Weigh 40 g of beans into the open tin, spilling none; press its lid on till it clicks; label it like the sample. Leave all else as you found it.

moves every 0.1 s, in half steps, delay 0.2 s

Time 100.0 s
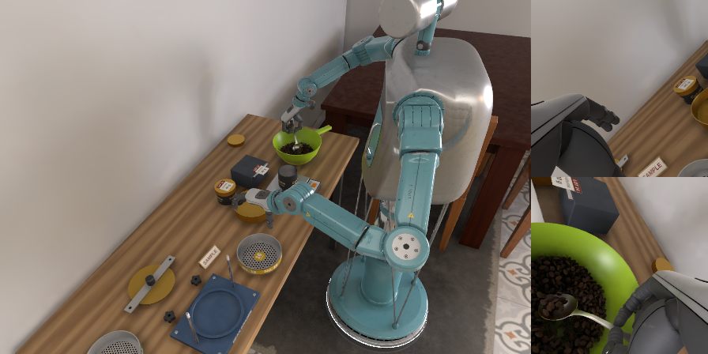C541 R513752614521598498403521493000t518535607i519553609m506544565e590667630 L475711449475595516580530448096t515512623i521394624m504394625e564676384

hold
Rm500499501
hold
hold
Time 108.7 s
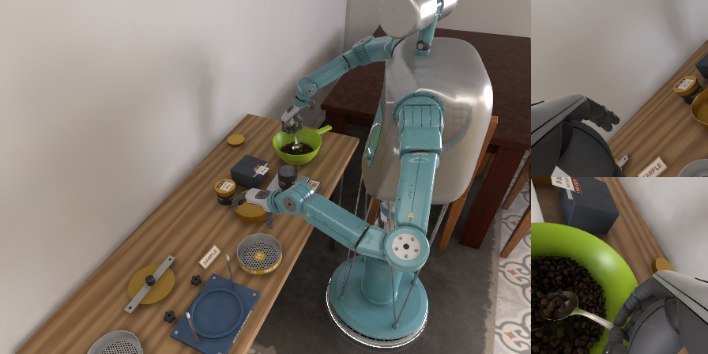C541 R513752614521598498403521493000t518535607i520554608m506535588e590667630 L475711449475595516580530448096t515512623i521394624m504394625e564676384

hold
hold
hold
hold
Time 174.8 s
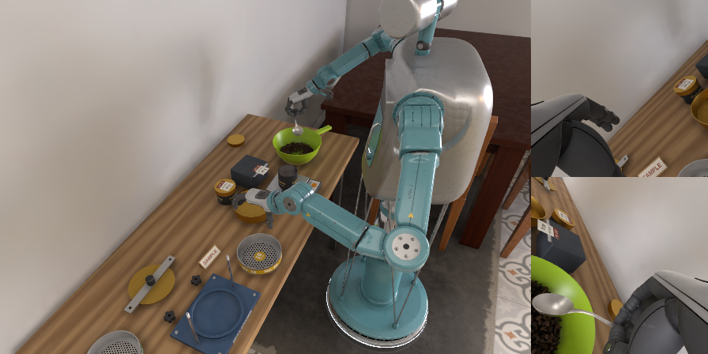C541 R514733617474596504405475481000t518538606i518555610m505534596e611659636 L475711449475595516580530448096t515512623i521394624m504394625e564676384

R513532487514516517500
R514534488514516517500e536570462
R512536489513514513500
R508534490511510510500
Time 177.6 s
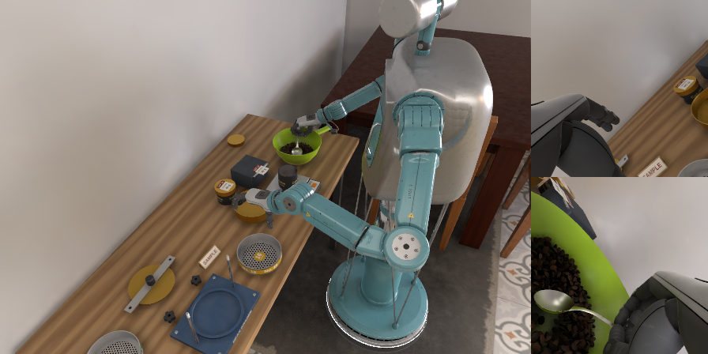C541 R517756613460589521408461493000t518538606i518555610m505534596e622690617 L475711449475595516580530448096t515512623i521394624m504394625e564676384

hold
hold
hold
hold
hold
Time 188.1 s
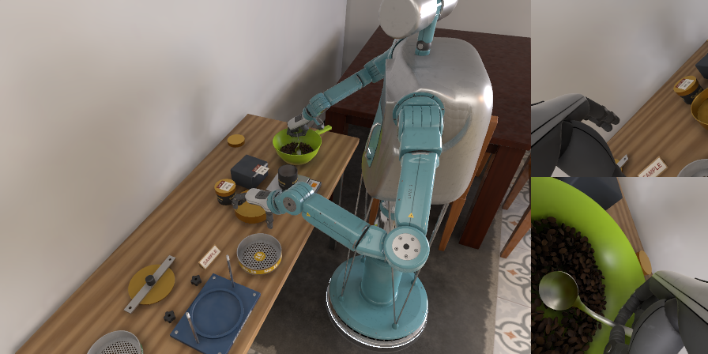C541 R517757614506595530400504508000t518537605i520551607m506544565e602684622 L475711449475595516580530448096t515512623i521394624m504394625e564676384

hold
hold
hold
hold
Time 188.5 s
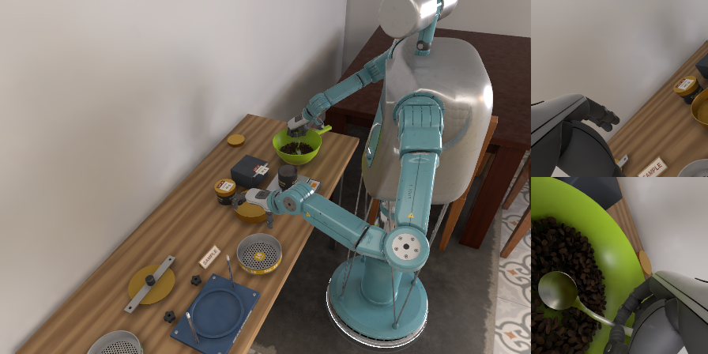C541 R517757614506595530400504508000t518537606i520551607m506544565e602684623 L475711448475595516580530448096t515512623i521394624m504394625e564676384

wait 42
Ri500498499
Rt500501500i500499500
Rt500499500i500501500
Rt500498500i500502500
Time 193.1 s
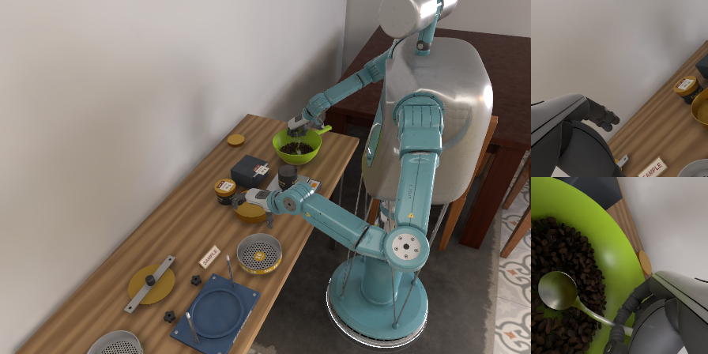C541 R517757614506595530400504508000t518537606i520551608m506544565e602684623 L475711448475595516580530448096t515512623i521394624m504394625e564676384

Rt500498500i500502500
Rt500497500i500503500
Rt500493501i499509500m500500502
Rt499491500i498513500m500499506
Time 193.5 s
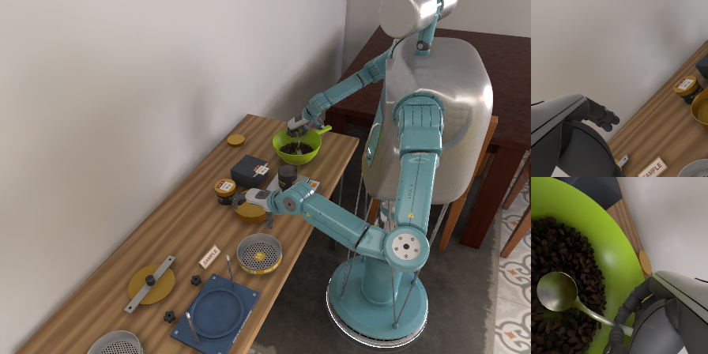C541 R517757614506595530400504508000t518535606i520553608m506544565e602684623 L475711449475595516580530448096t515512623i521394624m504394625e564676384

Rm500500506
Rt500497500m500500506
Ri499502500m500500504
Rm500500503
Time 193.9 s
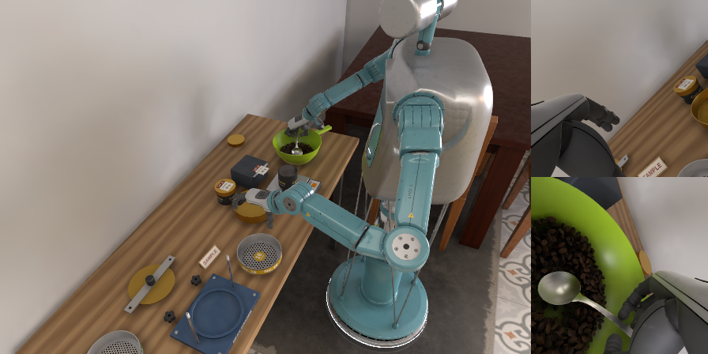C541 R517757614506595530400504508014t517527606i518566608m506544571e602684622 L475711449475595516580530448096t515512623i521394624m504394625e564676384

hold
hold
Rm500500501
hold
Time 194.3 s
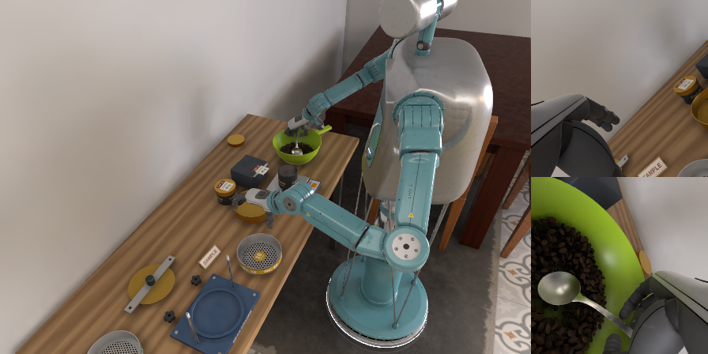C541 R517757614506595530400504508014t518527606i517567608m506544574e602684622 L475711449475595516580530448096t515512623i521394624m504394625e564676384

hold
hold
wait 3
R500500500501496504500
R500498498500492508500
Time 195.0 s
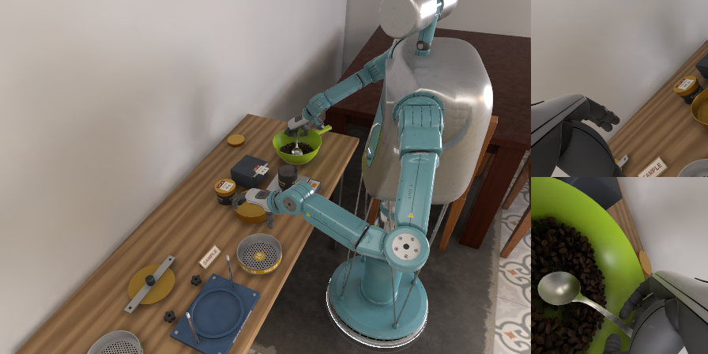C541 R517757614506595530400504508014t518527606i517567608m506544574e602684622 L475711449475595516580530448096t515512623i521394624m504394625e564676384

R498498499499488515500
R498498499500486516500
R499498496499486515500
R499498496500490510500
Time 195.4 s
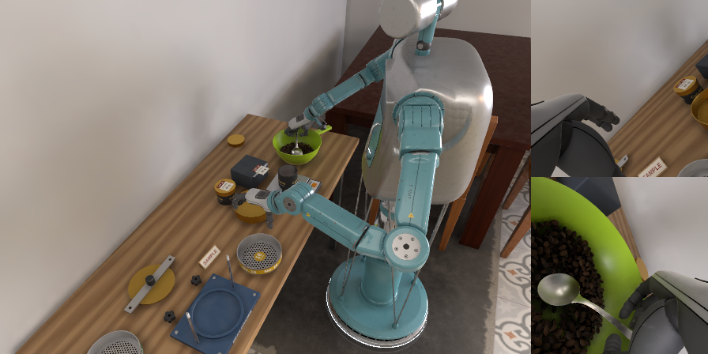C541 R516757614495595530400495500014t518527606i517567608m506544574e605683623 L475711449475595516580530448096t515512623i521394624m504394625e564676384

R500498498499496506500
R500500500
hold
hold
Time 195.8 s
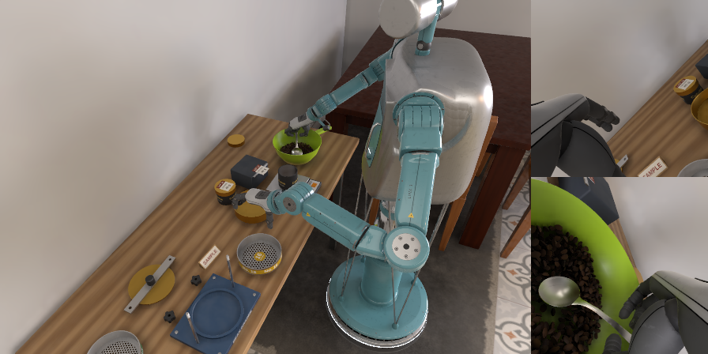C541 R516757613489595530401490495014t518527606i517567608m506544574e607683624 L475711448475595516580530448096t515512623i521394624m504394625e564676384

hold
hold
hold
hold
Rt500505500i501495500
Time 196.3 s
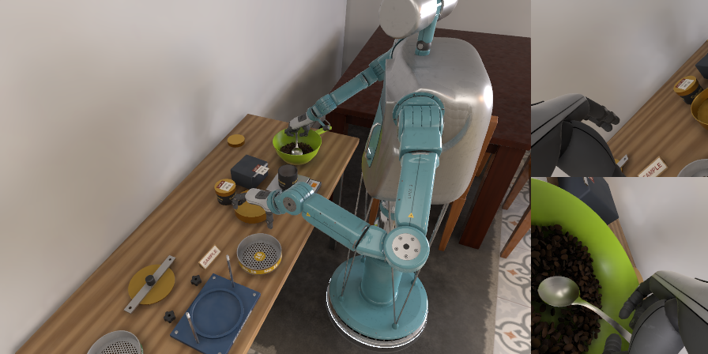C541 R516757613489595530401490495014t518527606i517567608m506544574e607683624 L475711448475595516580530448096t515512623i521394624m504394625e564676384

hold
Ri501495500
Ri500495500
Rt500501500i500495500
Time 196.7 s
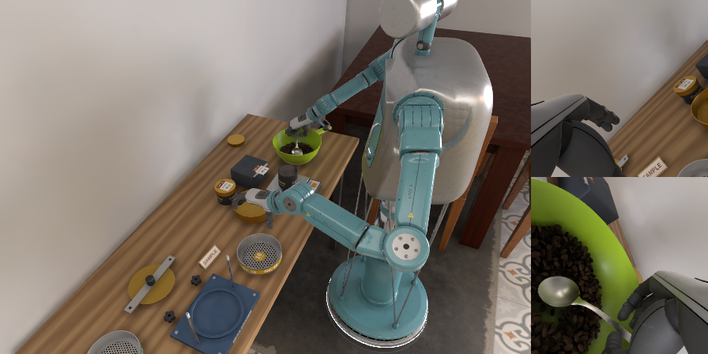C541 R516757613489595530401490495007t518531606i518562608m506544574e607683624 L475711449475595516580530448096t515512623i521394624m504394625e564676384

Rt500502500i500495500
Rt500503500i501495500
Rt500504500i501495500
Ri501495500
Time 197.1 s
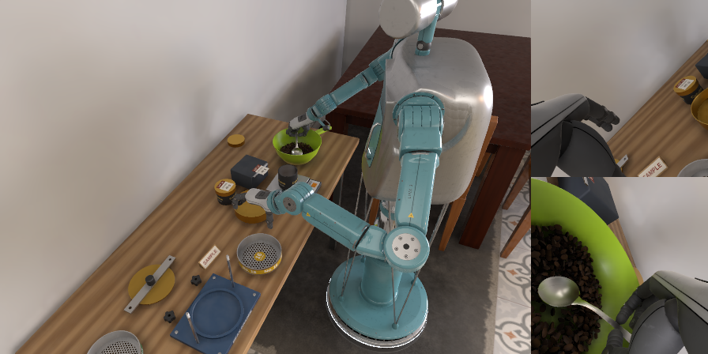C541 R516757613489595530401490495002t518533606i518557608m506544574e607683624 L475711449475595516580530448096t515512623i521394624m504394625e564676384

Rt500499500i500499500
Rt500501499i500498498m500500499
Rt500502498i500497497m500500497
hold
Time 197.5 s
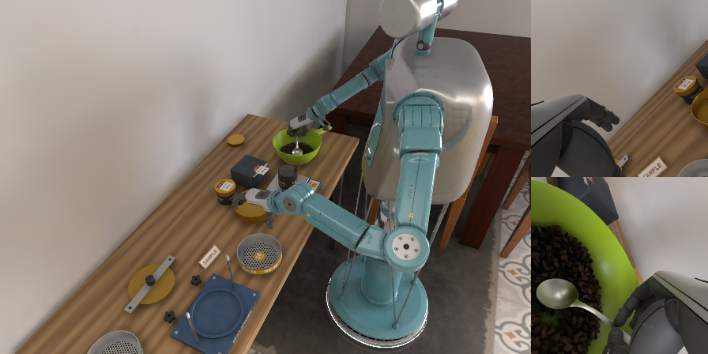C541 R516756613489595530401490495000t517534606i519554608m506544574e607683624 L475711448475595516580530448096t515512623i521394624m504394625e564676384

Rt501503499i501497499m500500497
Rm500500497
Rm500500497
Rt500503499i500496498m500500497
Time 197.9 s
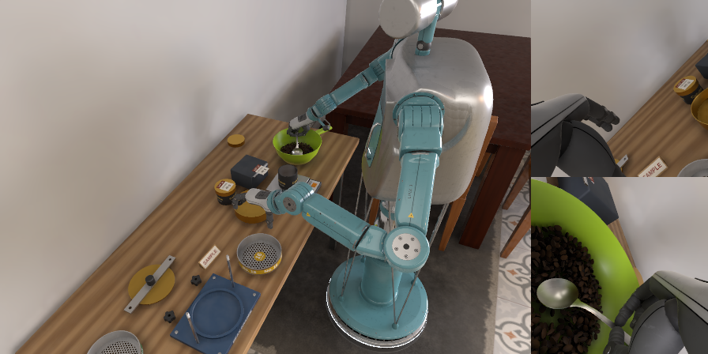C541 R516756613489595530401490495000t518535606i519553608m507544570e607683624 L475711448475595516580530448096t515512623i521394624m504394625e564676384

Rm500500497
hold
Rm500500497
hold
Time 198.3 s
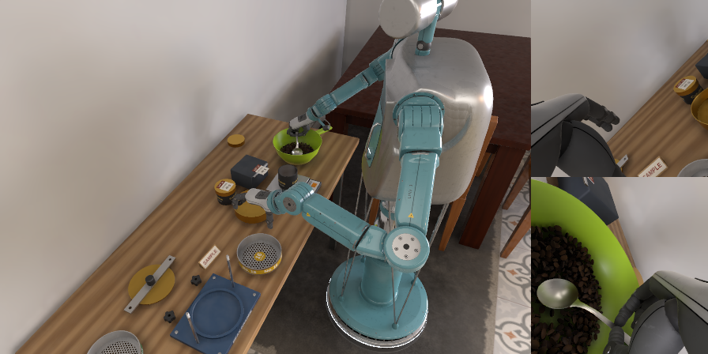C541 R516756613489595530401490495000t518536606i519553608m507544567e607683624 L475711448475595516580530448096t515512623i521394624m504394625e564676384

hold
hold
hold
hold
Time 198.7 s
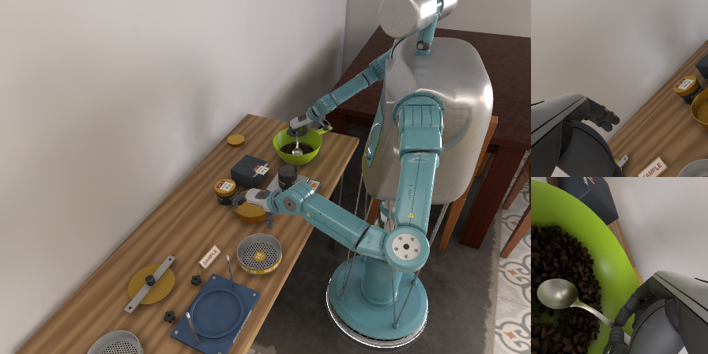C541 R516756613489595530401490495000t518536606i519553608m507544565e607683624 L475711448475595516580530448096t515512623i521394624m504394625e564676384

hold
hold
hold
R500492502506500499500e493492506
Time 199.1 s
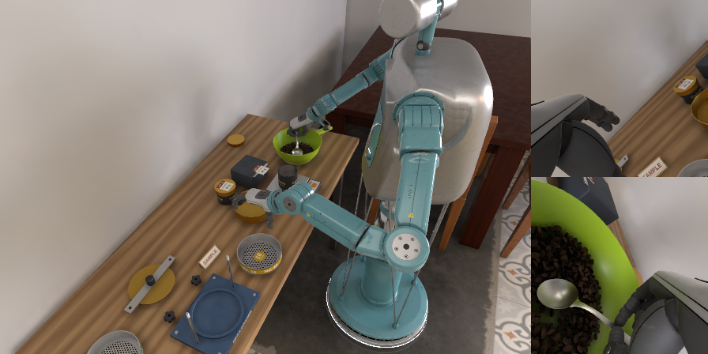C541 R516756613489595530401490495000t518536606i519553608m507544565e607683624 L475711448475595516580530448096t515512623i521394624m504394625e564676384

R499482502509500496500
R497472503513502495500
R499466504517502496500
R501464506518500498500
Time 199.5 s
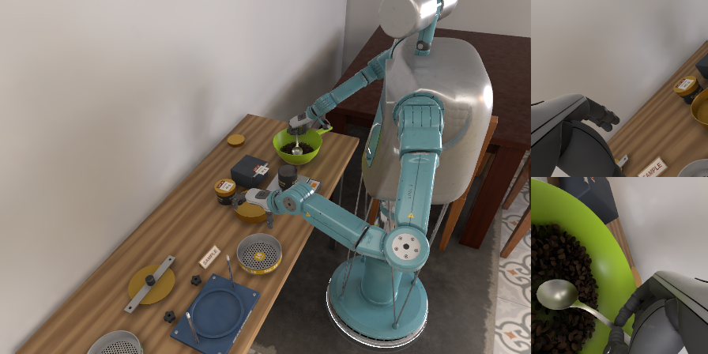C541 R516753614492593536400493495000t518535606i519553608m507544565e606681625 L475711449475595516580530448096t515512623i521394624m504394625e564676384

R500464508518500500500
R500466508518500500500
R500466508518500500500
R500468508516500500500
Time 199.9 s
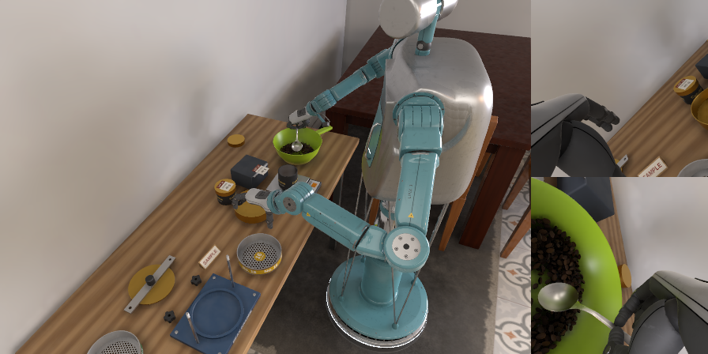C541 R516745616493587548400495495000t518535606i519553608m507544565e605680626 L475711449475595516580530448096t515512623i521394624m504394625e564676384

R498472509515500501500
R499478506510500500500
R499486504508500500500
R499492502
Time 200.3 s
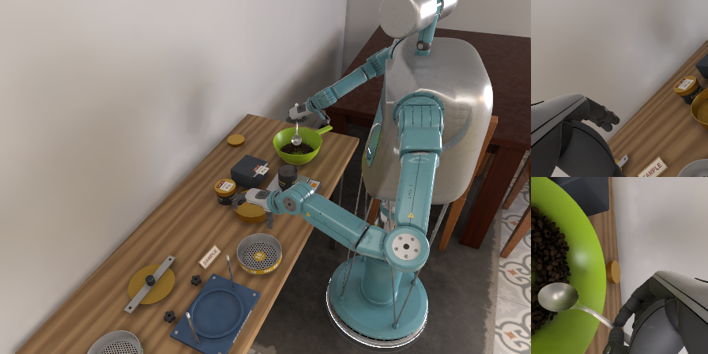C541 R516739618493582557400496494000t518535606i519553608m507544565e605679626 L475711449475595516580530448096t515512623i521394624m504394625e564676384

R500498500
hold
hold
R498502499498496499500
R495504497497490497500
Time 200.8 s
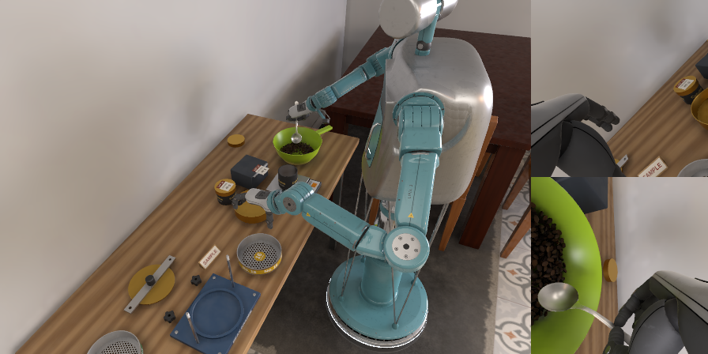C541 R516738618493581559400496494000t518535606i519553608m507544565e605679626 L475711449475595516580530448096t515512623i521394624m504394625e564676384

R491506496497486497500
R490508492495482495500
R492510492495484495500
R494514493497488497500
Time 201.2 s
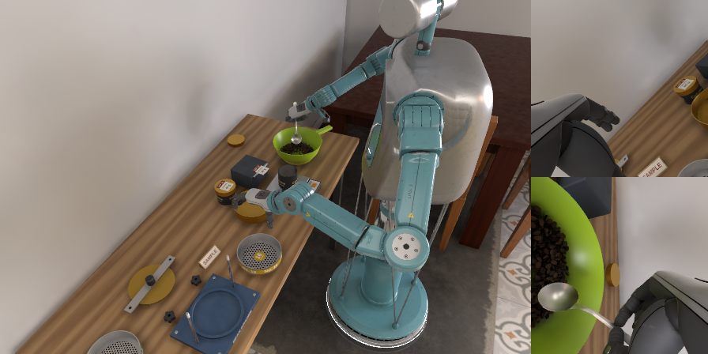C541 R515739618491582557401497488000t518535606i519553608m507544565e604678627 L475711449475595516580530448096t515512623i521394624m504394625e564676384

R496528491502492500500
R500540490
R503540489
R503532487
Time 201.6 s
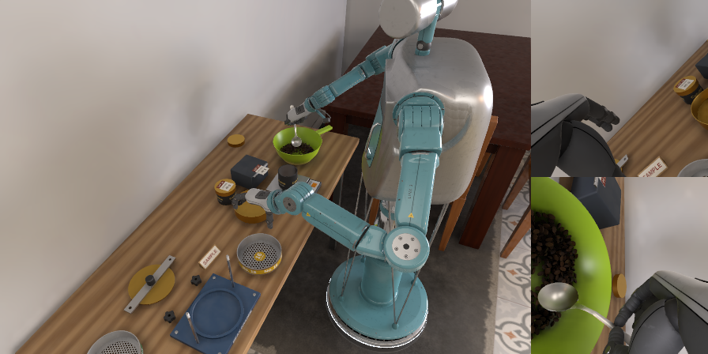C541 R513744615487583555402499478000t518535606i519553608m507544565e604680626 L475711449475595516580530448096t515512623i521394624m504394625e564676384

R505522476498500499500
R506514464494500499500
R507508459491500498500
R508506463489500498500
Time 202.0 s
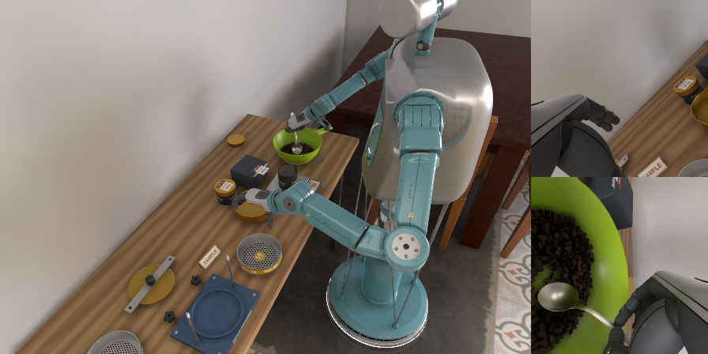C541 R514750611488583554402500478000t518535606i519553608m507544565e603684623 L475711449475595516580530448096t515512623i521394624m504394625e564676384

R506510474481500496500
R502514483472500494500
R501514498463500492500
R499514506461500493500
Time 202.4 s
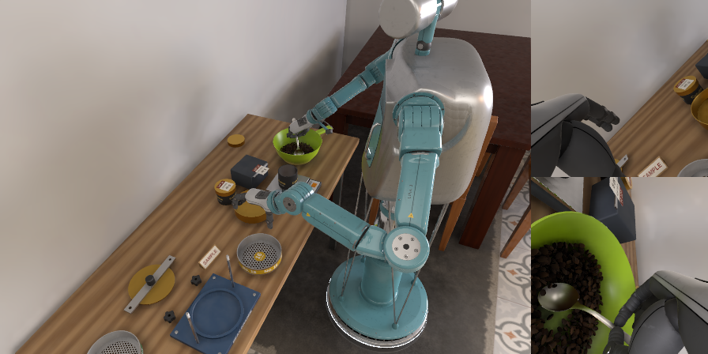C541 R515752604489589544402499478000t518535606i519553608m507544565e603684623 L475711448475595516580530448096t515512623i521394624m504394625e564676384

R498506509464500494500
R498498509466500494500
R498490509468500493500
R498484509470500495500
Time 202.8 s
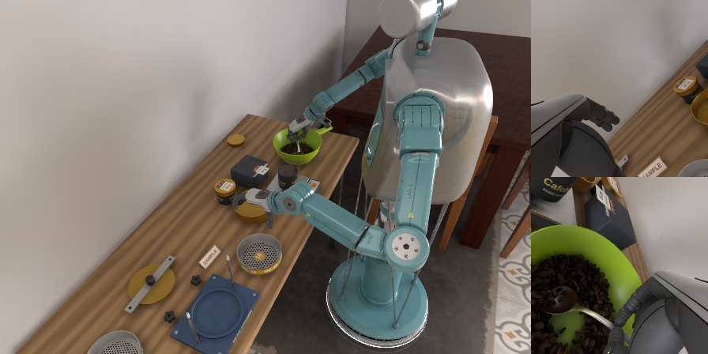C541 R515755604494598518402498479000t517535606i519553608m507544565e603678627 L475711449475595516580530448096t515512623i521394624m504394625e564676384

R498478511468500493500
R499472515466500494500
R497466521468502493500
R496462526468502493500
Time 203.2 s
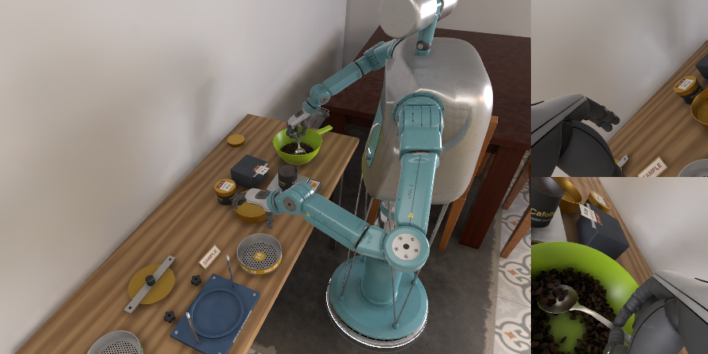C541 R515751605498600495402496479000t517535606i519553608m507544565e601670631 L475711448475595516580530448096t515512623i521394624m504394625e564676384

R494462528468500493500
R493466529468500495500
R494476524474500496500
R496482519483500498500
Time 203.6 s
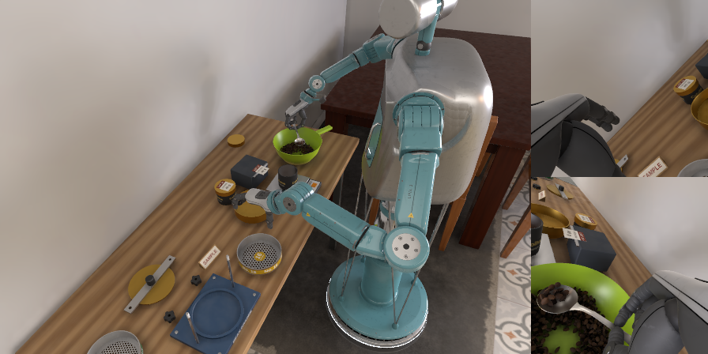C541 R514743610501596472402496481000t517535606i519553608m507544565e601667632 L475711449475595516580530448096t515512623i521394624m504394625e564676384

R500490510491500498500
hold
hold
hold
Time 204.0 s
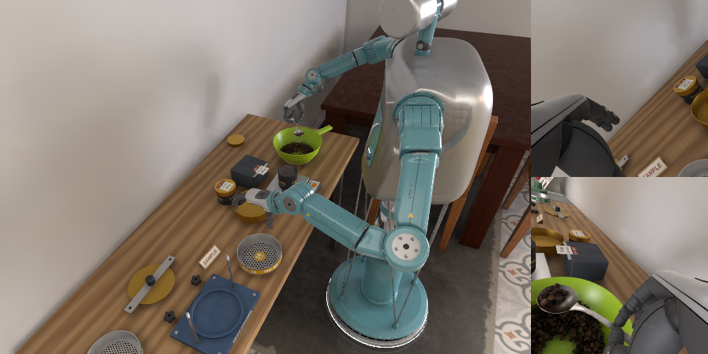C541 R514740613503592462402495482000t517535606i519553608m507544565e600668632 L475711449475595516580530448096t515512623i521394624m504394625e564676384

hold
hold
R497496486
R493490471498502500500
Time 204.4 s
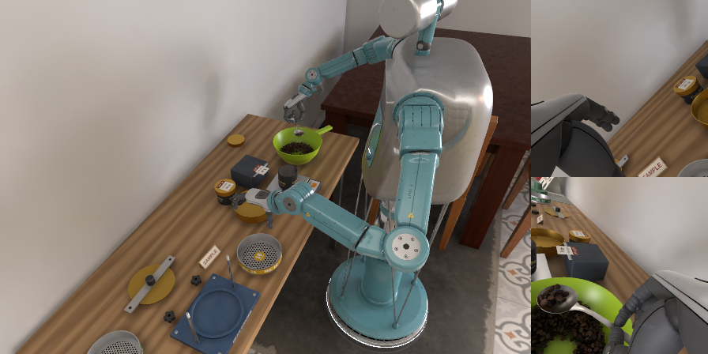C541 R514740613503592462402495482000t517535606i519553608m507544565e600668632 L475711449475595516580530448096t515512623i521394624m504394625e564676384

R490488449498506500500
R487490429498508499500
R481490406498510499500
R477494386496512499500
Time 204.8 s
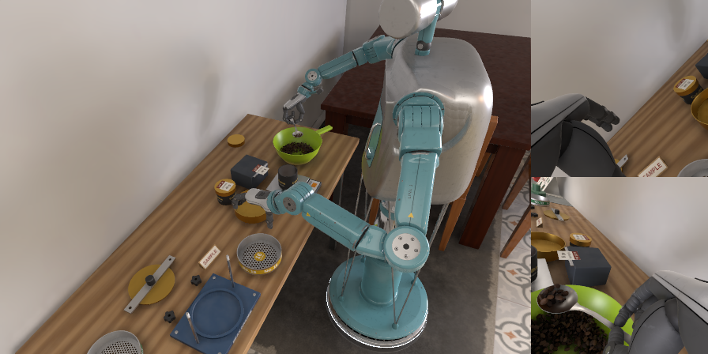C541 R512738605502592461401495484000t517535606i519553608m507544565e599667632 L475711449475595516580530448096t515512623i521394624m504394625e564676384

R475504379496512499500
R477512380496512499500
R479518398498512500500
R483520420498510500500
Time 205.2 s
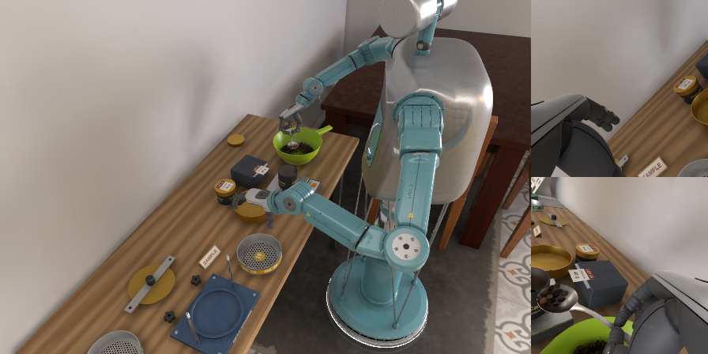C541 R507738581500591459400496492000t517535606i519553608m507544565e592672629 L475711448475595516580530448096t515512623i521394624m504394625e564676384

R488518443498508500500
R492514465498506499500
R496508484
hold
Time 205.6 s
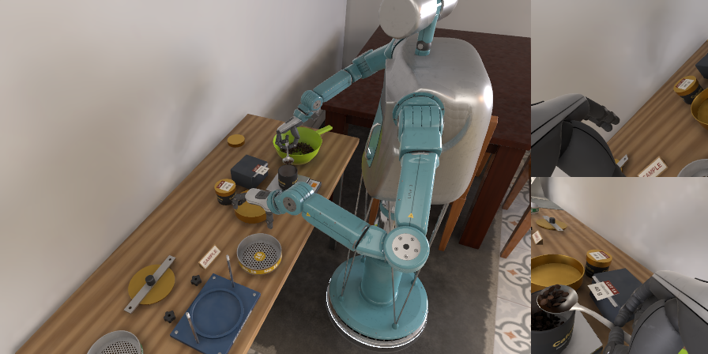C541 R503742565497590457400496499000t517535606i519553608m507544565e589681622 L475711448475595516580530448096t515512623i521394624m504394625e564676384

hold
hold
hold
hold
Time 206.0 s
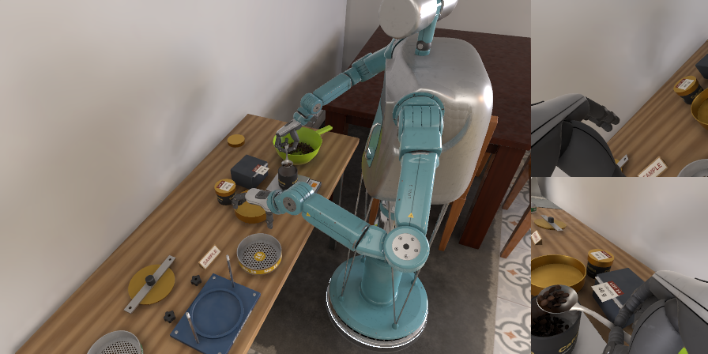C541 R503743564497590457400497500000t517535606i519553608m507544565e589681621 L475711449475595516580530448096t515512623i521394624m504394625e564676384

hold
R498492499515498504500
R495484497533494510500
R494476493554490518500
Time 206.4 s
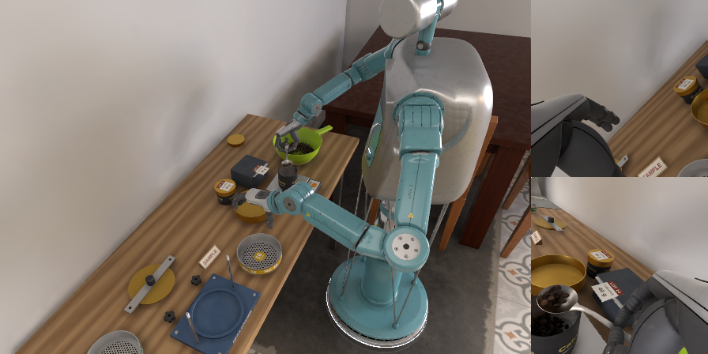C541 R503743564497590457400497500000t517535606i519553608m507544565e589681621 L475711449475595516580530448096t515512623i521394624m504394625e564676384

R495468489570488524500
R497464480575488527500
R500466473575488527500
R504470466571488528500
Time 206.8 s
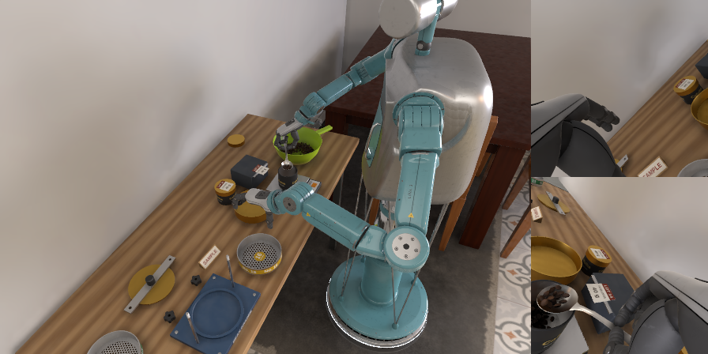C541 R501737564485599499402485488000t517535606i519553608m507544565e585686616 L475711449475595516580530448096t515512623i521394624m504394625e564676384

R509476459566490527500e466530446
R514482455564492528500e467530442
R515484453565492530500e473530439
R519488450565490530500
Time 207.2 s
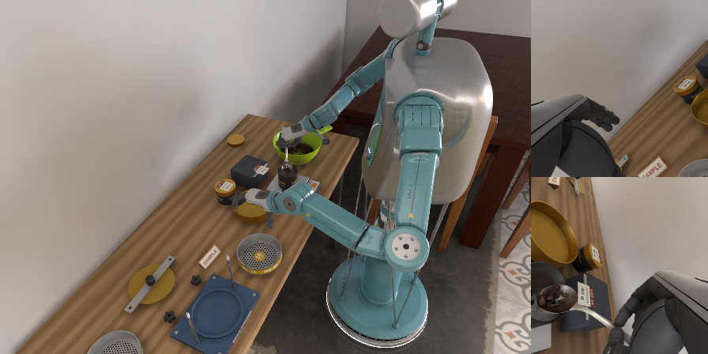C541 R502731558465583545407477470000t517535606i519553608m507544565e578693605 L475711449475595516580530448096t515512623i521394624m504394625e564677384

R523494449565490532500
R528502446566490535500
R530508445569488537500
R530512447567490537500
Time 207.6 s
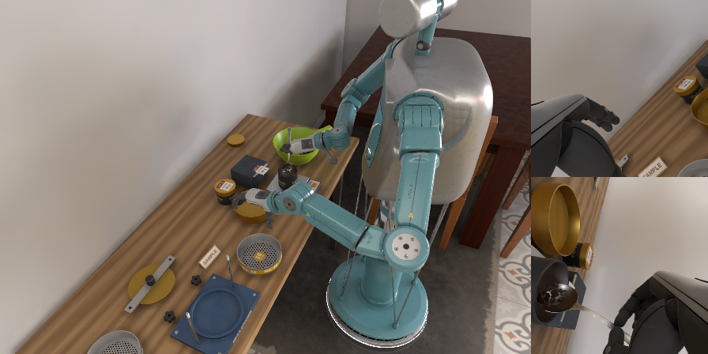C541 R506727548447543573415476452000t517535606i519553608m507544565e575699591 L475711448475595516580530448096t515512623i521394624m504394625e564676384

R528516454560490535500e512526439
R525518465546492530500e529526452
R517518477534494523500e528520464
R509512487519496512500
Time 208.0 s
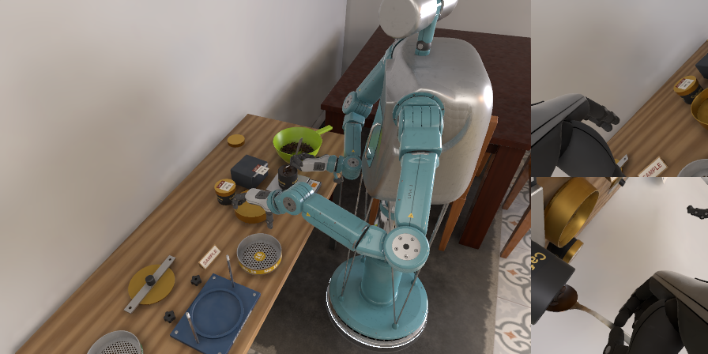C541 R511728539437497578424481438000t517535606i519553608m507544565e576703580 L475711448475595516580530448096t515512623i521394624m504394625e564677384

R503504495509498504500
hold
hold
hold
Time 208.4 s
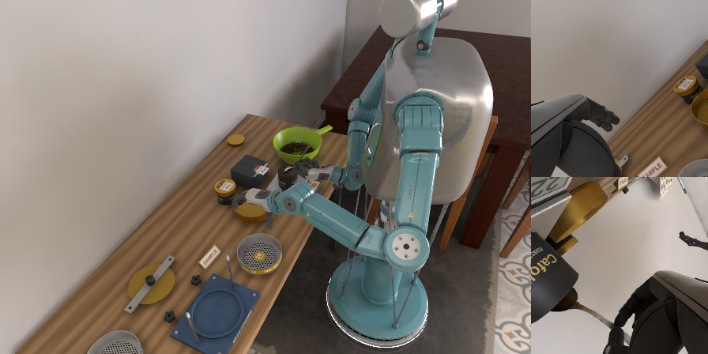C541 R513730535436477573428485433000t517535606i519553608m507544565e579706575 L475711448475595516580530448096t515512623i521394624m504394625e564676384

hold
hold
R497498505493500498500
R485478522466506479500
